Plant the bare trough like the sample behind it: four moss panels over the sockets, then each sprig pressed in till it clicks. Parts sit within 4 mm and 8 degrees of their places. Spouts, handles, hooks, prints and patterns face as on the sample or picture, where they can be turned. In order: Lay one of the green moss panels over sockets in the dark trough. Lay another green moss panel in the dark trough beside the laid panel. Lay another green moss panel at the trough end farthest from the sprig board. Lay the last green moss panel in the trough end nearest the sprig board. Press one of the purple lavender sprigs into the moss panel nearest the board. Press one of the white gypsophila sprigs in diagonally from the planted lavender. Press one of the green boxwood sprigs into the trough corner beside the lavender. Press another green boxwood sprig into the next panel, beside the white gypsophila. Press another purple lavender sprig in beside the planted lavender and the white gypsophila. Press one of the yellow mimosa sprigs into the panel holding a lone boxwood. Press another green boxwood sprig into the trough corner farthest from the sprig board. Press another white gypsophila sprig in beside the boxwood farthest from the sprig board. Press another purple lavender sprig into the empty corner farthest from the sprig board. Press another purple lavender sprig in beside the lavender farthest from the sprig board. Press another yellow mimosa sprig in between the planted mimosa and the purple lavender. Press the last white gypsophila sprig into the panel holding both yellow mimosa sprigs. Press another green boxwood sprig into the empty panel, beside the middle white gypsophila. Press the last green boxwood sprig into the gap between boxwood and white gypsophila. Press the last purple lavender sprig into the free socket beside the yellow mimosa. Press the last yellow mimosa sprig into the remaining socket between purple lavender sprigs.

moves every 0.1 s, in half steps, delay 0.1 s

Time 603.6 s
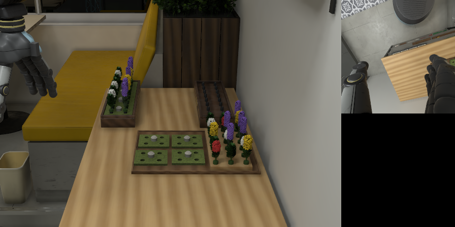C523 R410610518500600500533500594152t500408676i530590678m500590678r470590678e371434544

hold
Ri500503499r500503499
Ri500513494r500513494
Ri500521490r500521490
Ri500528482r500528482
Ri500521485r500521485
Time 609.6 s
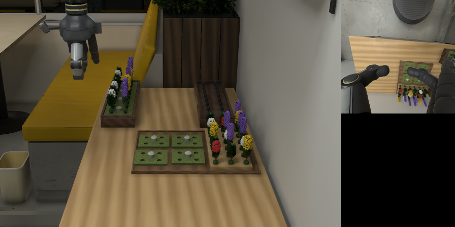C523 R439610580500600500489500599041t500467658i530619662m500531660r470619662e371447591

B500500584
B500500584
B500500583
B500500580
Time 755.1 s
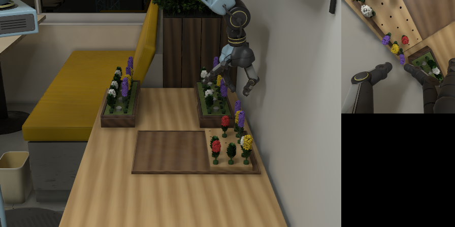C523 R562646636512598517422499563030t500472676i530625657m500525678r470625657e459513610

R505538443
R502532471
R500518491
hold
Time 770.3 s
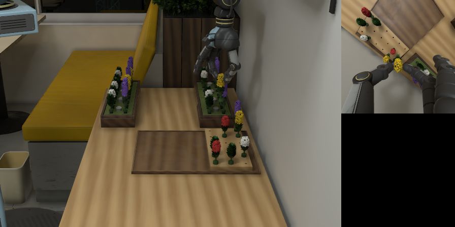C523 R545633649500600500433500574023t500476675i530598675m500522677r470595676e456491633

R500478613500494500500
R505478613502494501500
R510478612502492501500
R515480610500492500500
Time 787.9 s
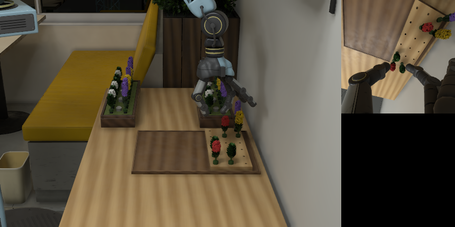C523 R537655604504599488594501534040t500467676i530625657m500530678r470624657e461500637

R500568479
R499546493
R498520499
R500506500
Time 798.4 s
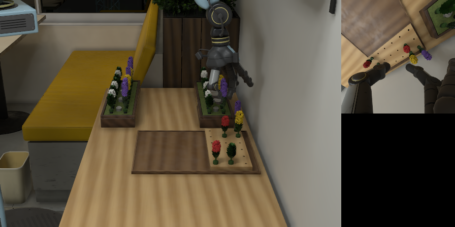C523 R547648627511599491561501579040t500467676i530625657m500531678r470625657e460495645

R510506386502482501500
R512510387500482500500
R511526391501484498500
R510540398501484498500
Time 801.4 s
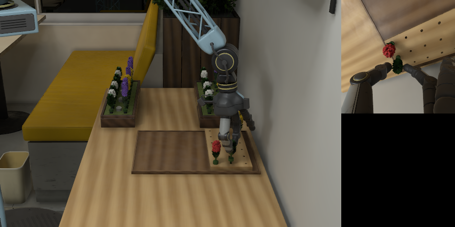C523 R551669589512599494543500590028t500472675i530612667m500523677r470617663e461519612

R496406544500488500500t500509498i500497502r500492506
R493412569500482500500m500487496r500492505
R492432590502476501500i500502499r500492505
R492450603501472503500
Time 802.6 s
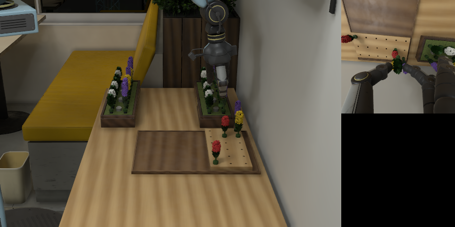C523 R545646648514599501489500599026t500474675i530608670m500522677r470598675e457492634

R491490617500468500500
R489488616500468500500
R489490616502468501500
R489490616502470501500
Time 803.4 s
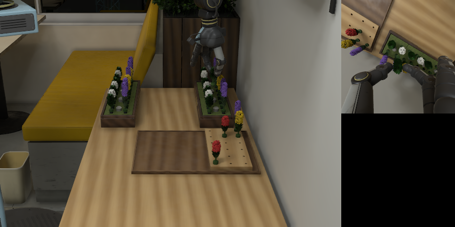C523 R541642695511599507447500585026t500474675i530608670m500522677r470597676e458492653

R489490616500470500500
R491490617503468499500
R489496616503468499500
R490502614500468500500
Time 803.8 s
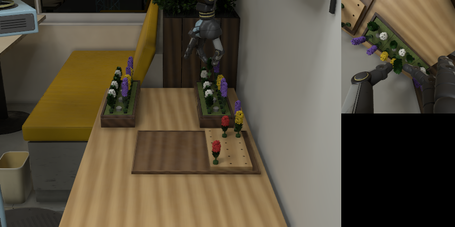C523 R539640718510599510430500572026t500474675i530608670m500522677r470597676e460495662

R489522611500470500500
R492542603500474500500
R492568574501480498500
R496578551501486498500
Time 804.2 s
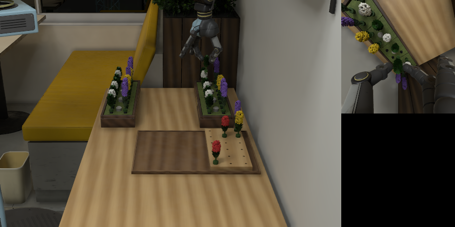C523 R537648738508599511418500557026t500474675i530608670m500522677r470597676e463505673

R497570526
R500548509
R500522500
hold
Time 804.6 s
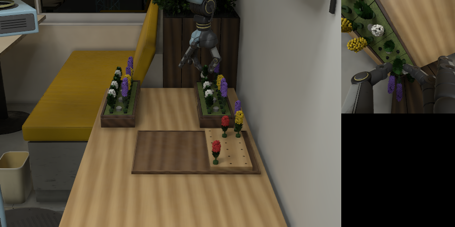C523 R536659741507599511417500555027t500473675i530608670m500523678r470597676e465513676

R500498500500498500500
hold
hold
hold
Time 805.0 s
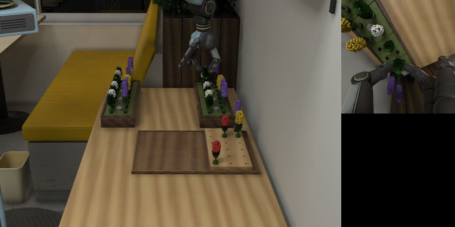C523 R536658741507599511416500554029t500472676i530608670m500525678r470597676e465513676

R500500500
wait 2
R501506498
R503514499503500499500
R501524498
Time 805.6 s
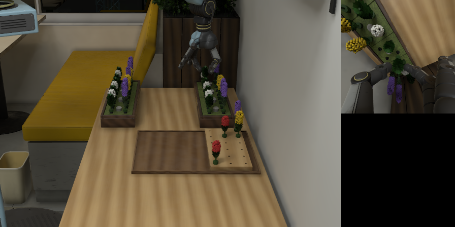C523 R536659741507599511416500554030t500472676i530608670m500525678r470597676e465514676

R500528500
R498526499
R500522500
R500516500
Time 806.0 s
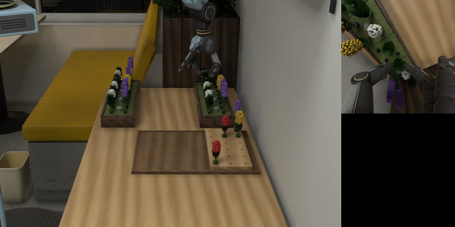C523 R537664741508599512416500554030t500472676i530608670m500525678r470597676e466518676

R500516500
R500514500
R500512500
R500512500
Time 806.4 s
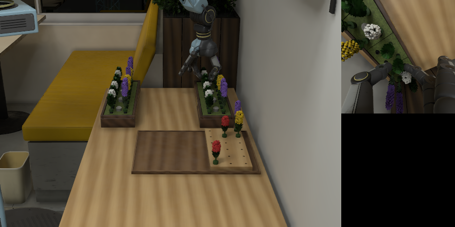C523 R537667741507599512416500554030t500472676i530608670m500525678r470597676e467520676

R498516499
hold
hold
R500504500
R500496500
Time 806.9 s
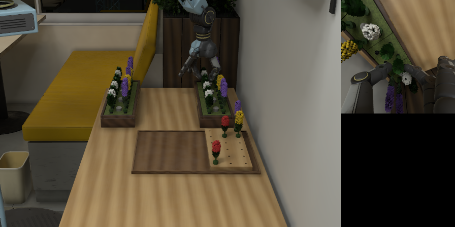C523 R537668741508599513416500554030t500472675i530608670m500526678r470597676e467520677

R500494500
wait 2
R500498500t500505499m500492498
Rt500501500m500499500
R500500500t500499500m500501500
R500498500
R500488500t500499500m500501500
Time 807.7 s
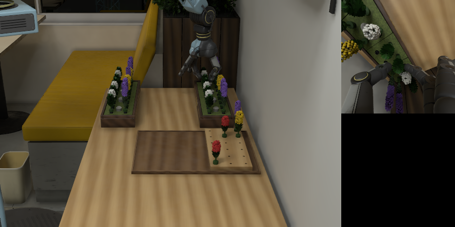C523 R537667741508599513416500554033t500471676i530608670m500527679r470597676e467520677

R499472497t500502500i500517486m500498500r500520488
R500446491500502500500t500503499i500516487m500495498r500527482
R505426480t500507498i500511491m500489497r500519487
R514422455497504501500t500501500i500506494m500499500r500509493
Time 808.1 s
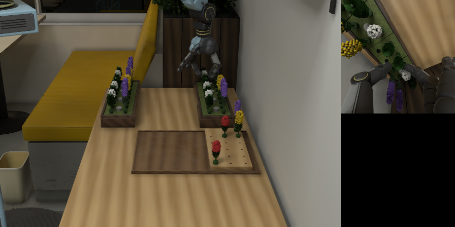C523 R536662741508599512416500555032t500471676i530618662m500526678r470612667e466516675

R521434427496506502500r500506495
R527454407495508504500
R531470398495508504500i500502499
R530484395495508504500i500501500
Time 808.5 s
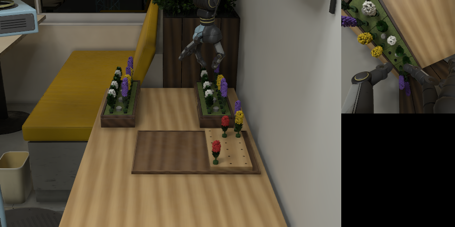C523 R540649728507599510418500558028t500473676i530624657m500525678r470623658e464506667

R531490393495510504500t500499500m500501500
R530492391496510502500
R531492389496510502500
R532492392495508504500
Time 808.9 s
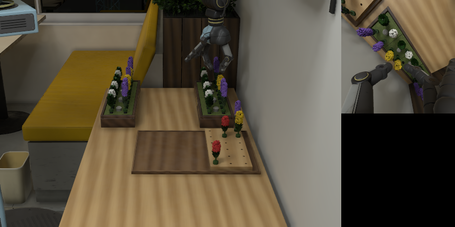C523 R546646707506600507422500563030t500472676i530625657m500526678r470624658e464505656

R532494392495508504500
R532496392495510504500
R530494391496510502500
R531492393496510502500
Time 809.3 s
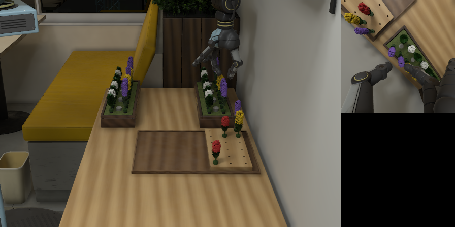C523 R554645682503600504427499568030t500472676i530625657m500526678r470624658e465507643

R532496392495508504500
R531502393495510504500
R530512400496508502500
R522524421497506501500
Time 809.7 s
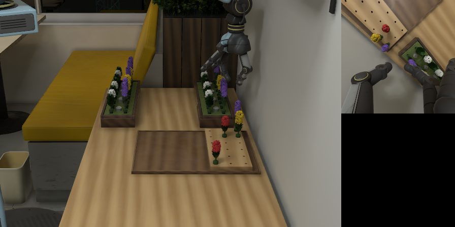C523 R560644660501600501431499573030t500472676i530625657m500526678r470624658e465512634

R514538448497504501500
R509542475
R504536493
R501518498
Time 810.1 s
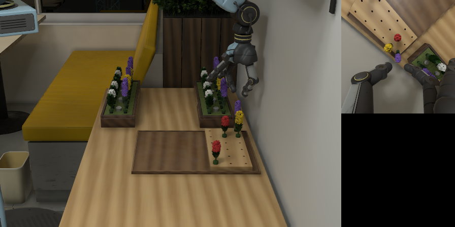C523 R563651651500600500433499574030t500472676i530625657m500526678r470624658e467520632

hold
hold
R499500502
hold
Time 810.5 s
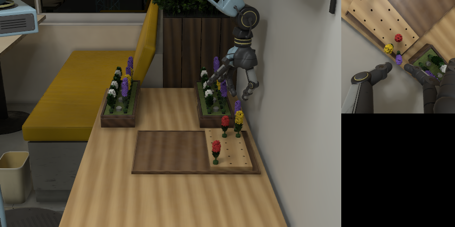C523 R563653651500600500433500574030t500472676i530625657m500526678r470624658e467520632

hold
hold
R497512501
R496524502
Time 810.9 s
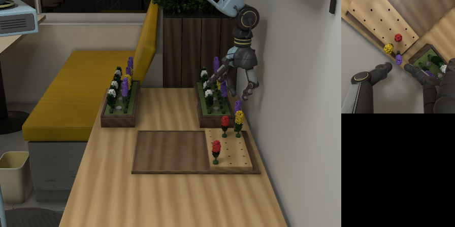C523 R563653651500600500433500574030t500472676i530625657m500526678r470624658e467520632

R496536502
R500536500
R500532500
R502528501t500501500m500498500
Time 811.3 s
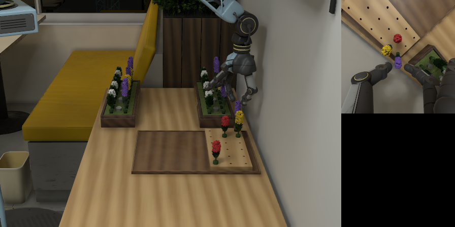C523 R562660651500600501433499574030t500472676i530625657m500526678r470627655e468525632

R503518502t500505500m500495500
R502512501
Rt500505500m500495500
Rt500505500m500495500
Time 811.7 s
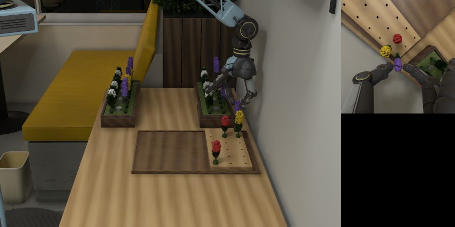C523 R562662651499600502432498573023t500476676i530625657m500522678r470629653e469526631

Rt500502499m500495498r500495505
R503506502t500505498i500496503m500489496r500492508
R503494502t500508497i500492507m500485494r500490509
R502478501t500509497i500492507
R502446501t500510497i500492506
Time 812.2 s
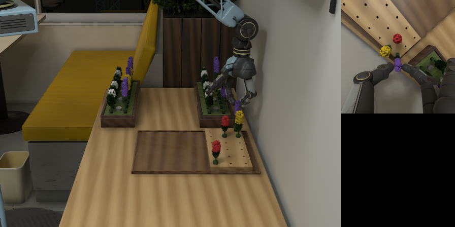C523 R562661651499600502432498573019t500477676i530620661m500519677r470626656e468525631

R502416501i500492506r500493506
R495400504i500492506r500492506
R483404513t500507498i500492505m500489497r500492506
R460418530499502502500t500503499m500493498r500492506
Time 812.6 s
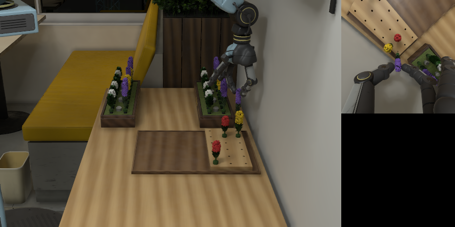C523 R561645652501600500433500574017t500479675i530611668m500519677r470617664e465511632

R437434549t500502499i500498501m500495499r500492505
R422452564i500497501r500492505
R422464573t500504499i500496502m500493498r500492505
R426476582t500505498m500492497r500492505
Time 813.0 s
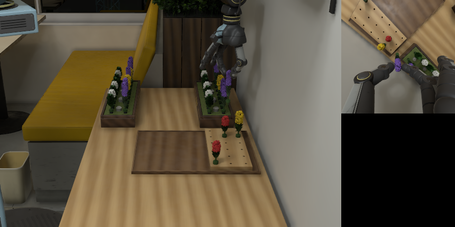C523 R549633662501600500433501575018t500478675i530605671m500519678r470607670e458493636

R434484591t500506498i500494503m500490496r500492504
R445490600i500494503m500492497
R458492605t500504499m500494498
R475492608t500503499i500498501m500495499
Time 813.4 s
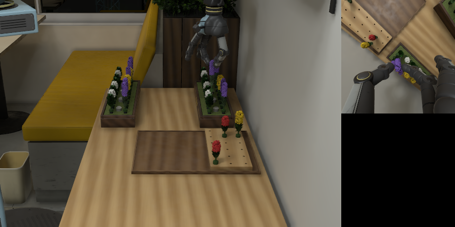C523 R538630677501600500433501575018t500478675i530599674m500519678r470599675e455486644

R492492611i500502499r500502499
R510492612i500503498r500503499
R525494609i500504498r500503498
R539498605
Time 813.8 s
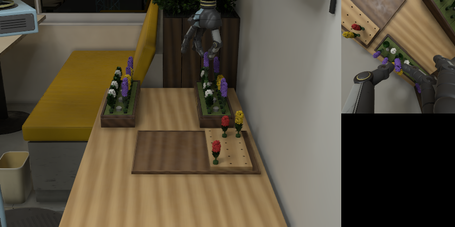C523 R535628699500600500434500575018t500478675i530599674m500519678r470599674e455487656

R548504601
R556516596
R557526586t500504499i500499500m500493497
R546542561t500505498i500497501m500491496r500498502
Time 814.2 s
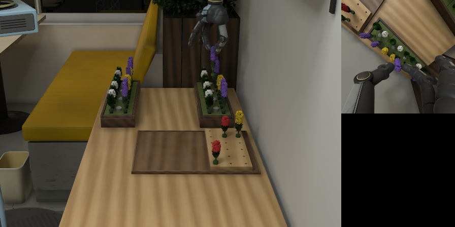C523 R544629720499600500433500575018t500478675i530602673m500519678r470601673e460498669

R531552538t500506498i500495502m500490496r500496502
R514552515t500507498m500489496r500495503
R506538506t500508497i500496502m500487495
R501520498m500488496r500497501
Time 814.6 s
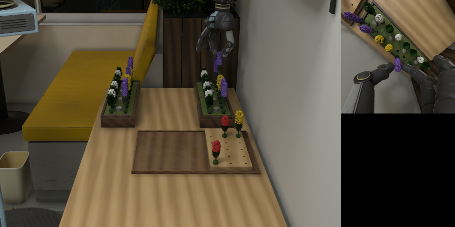C523 R551638729499600500433499575019t500478675i530598675m500519678r470598675e464512677

Rt500505499m500493498r500498501
Rt500504499i500501500m500494498r500501499
Ri500504498r500504498
Ri500505498r500505497
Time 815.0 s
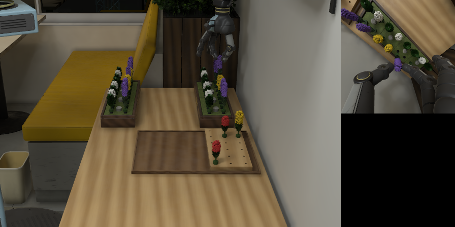C523 R551641729500600500433500575020t500477676i530596676m500520678r470595676e465514677

Ri500505498r500505498
hold
hold
R499514502502500501500
R499526502504500500500
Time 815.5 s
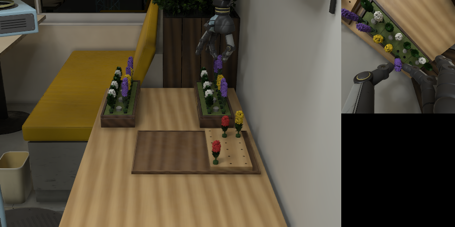C523 R551641729500600500433499575021t500477676i530602673m500521678r470602673e465514677

R499536502504500500500
R502532501504500500500
R499532502
R500530500
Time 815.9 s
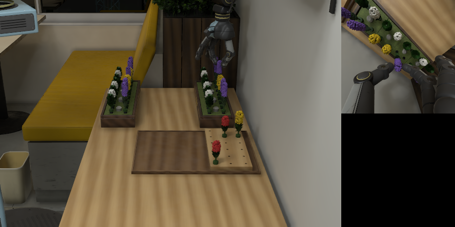C523 R551648730499600503433497575021t500477676i530602673m500521678r470602673e467519676

R500526500
R500522500
R499518502
R499514502
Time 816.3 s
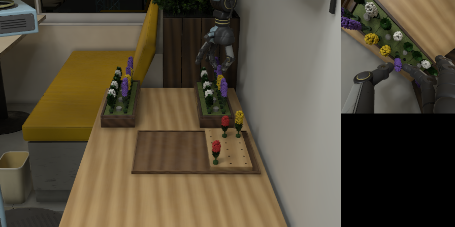C523 R551653730499600503433497575021t500477676i530602673m500521678r470602673e467522677

R500512500
R498512499m500492497
R498518499t500506498i500499500m500490497r500498501
R498520499i500498501m500489497r500496502
